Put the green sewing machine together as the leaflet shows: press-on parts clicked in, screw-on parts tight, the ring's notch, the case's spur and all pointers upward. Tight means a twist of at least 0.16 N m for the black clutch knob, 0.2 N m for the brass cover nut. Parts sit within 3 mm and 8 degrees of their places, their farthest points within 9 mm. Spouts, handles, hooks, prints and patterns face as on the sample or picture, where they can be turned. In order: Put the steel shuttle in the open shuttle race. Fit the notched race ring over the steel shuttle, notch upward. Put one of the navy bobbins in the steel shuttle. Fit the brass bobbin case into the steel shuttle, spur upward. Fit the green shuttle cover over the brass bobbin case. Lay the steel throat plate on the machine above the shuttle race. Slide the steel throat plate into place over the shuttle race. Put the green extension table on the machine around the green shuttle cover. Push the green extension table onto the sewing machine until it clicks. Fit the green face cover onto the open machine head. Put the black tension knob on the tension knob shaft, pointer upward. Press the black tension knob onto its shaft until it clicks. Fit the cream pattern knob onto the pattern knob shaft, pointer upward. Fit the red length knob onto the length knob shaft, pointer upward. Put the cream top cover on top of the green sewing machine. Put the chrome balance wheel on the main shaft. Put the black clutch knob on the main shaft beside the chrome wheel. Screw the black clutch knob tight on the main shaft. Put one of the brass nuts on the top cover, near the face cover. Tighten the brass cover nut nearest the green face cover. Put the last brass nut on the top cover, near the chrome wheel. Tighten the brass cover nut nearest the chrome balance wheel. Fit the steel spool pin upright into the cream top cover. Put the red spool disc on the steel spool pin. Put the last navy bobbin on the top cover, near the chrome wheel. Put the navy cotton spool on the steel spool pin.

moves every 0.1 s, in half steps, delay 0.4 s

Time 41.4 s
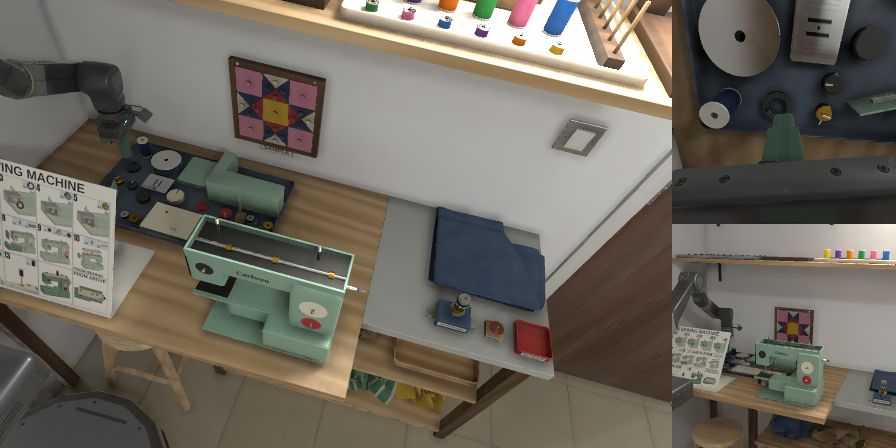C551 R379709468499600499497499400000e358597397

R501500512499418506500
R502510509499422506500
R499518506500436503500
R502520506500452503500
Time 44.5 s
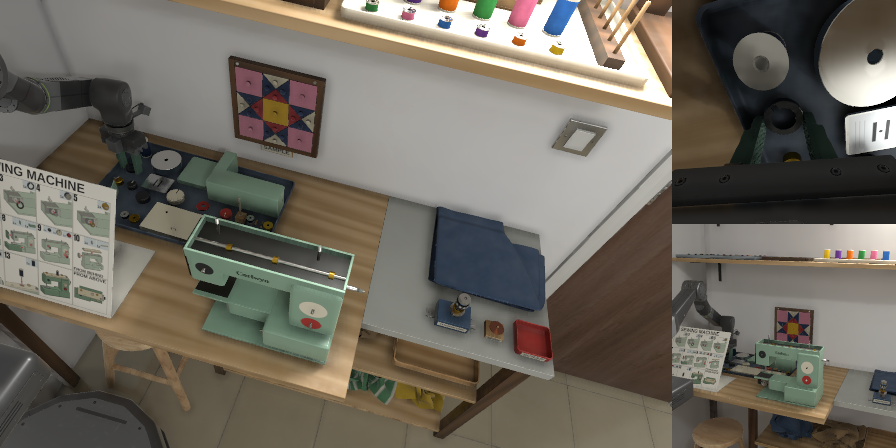C551 R378723469497600493592500461040e358608403

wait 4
R499490498
R500478497
R502458496501502502500
R505446494502506503500
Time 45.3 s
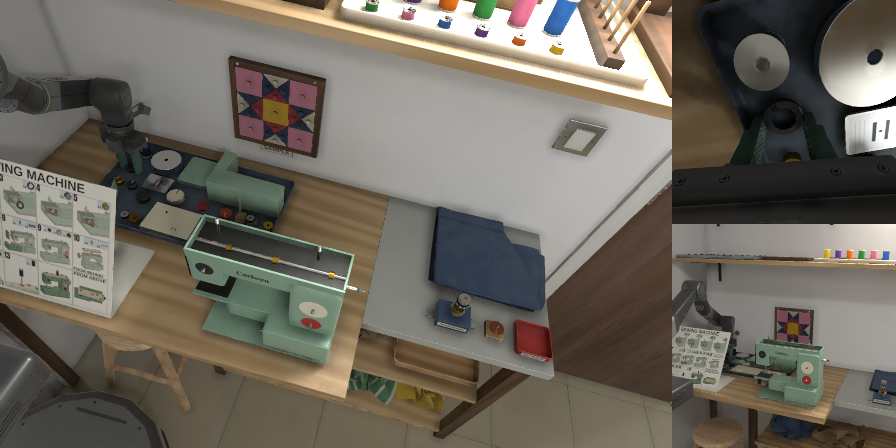C551 R378723469497600492592500461040e359608403

R514446489502518506500
R525456480501532512500
R538458468505550519500
R547454459506564524500
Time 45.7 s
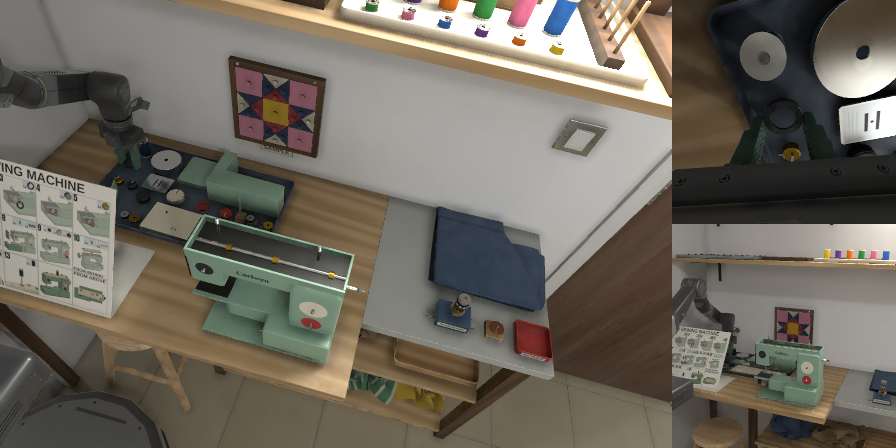C551 R379715469496600493591501459040e359603400

R547446456504574528500
R544442456503576530500
R538438455504576535500
R532438453503576536500
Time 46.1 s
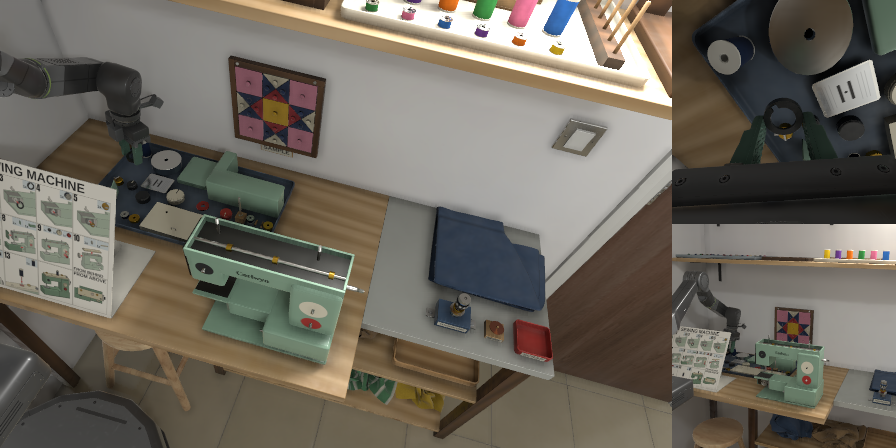C551 R386706463482598500571513431040e368592393

R526436455502574539500
R523434457502572542500
R521434456501570544500
R520436457500570546500
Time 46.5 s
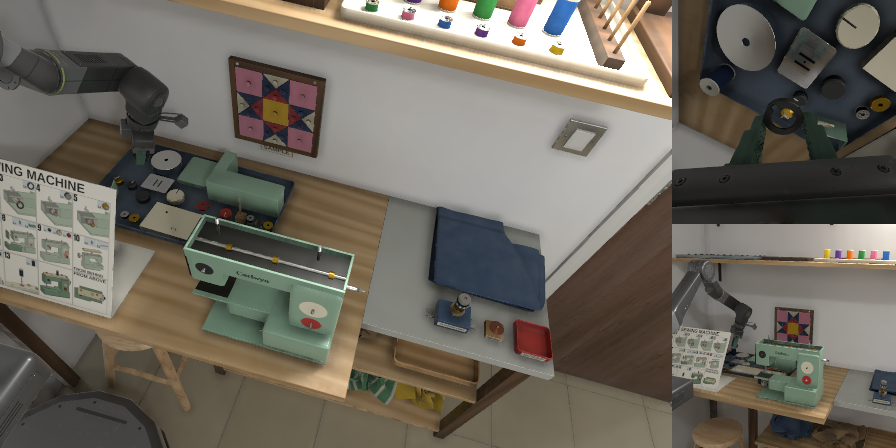C551 R394695455465592516524526406040e377582384

R521436456501568547500
R522438453501566550500
R525442450502566552500
R528446448500564553500
